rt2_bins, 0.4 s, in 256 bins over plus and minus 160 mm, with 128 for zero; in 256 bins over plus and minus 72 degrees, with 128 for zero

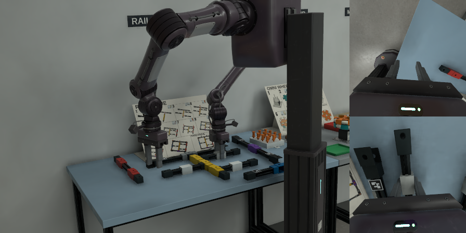R 341 -142 15, 0 0 -100, -88 48 0, 30. L 300 395 151, 0 0 -100, 98 -17 0, 44. Base. Camera -555 1413 602, 58 -79 -21, -81 -58 -6

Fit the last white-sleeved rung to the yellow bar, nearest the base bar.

0 134 138 128 128 128 128 188 128 128 128 128 128 128 152 128 128 128
